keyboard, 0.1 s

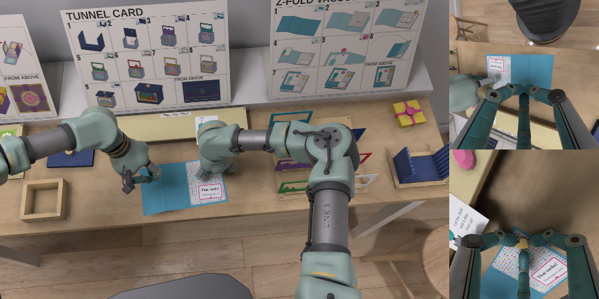R -26 1080 405, -2 99 10, 20 11 -97, 25, tips 0 -21 132, 18 10 132, -18 10 132. L -187 960 334, 32 94 -12, -74 17 -65, 3, tips 0 10 147, 8 -5 146, -8 -5 147. Base. Camera 1081, 0 92 39, 100 0 0

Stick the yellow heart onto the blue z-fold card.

R> r5 x1 L> d8 f1 w4 i1 e3 j1
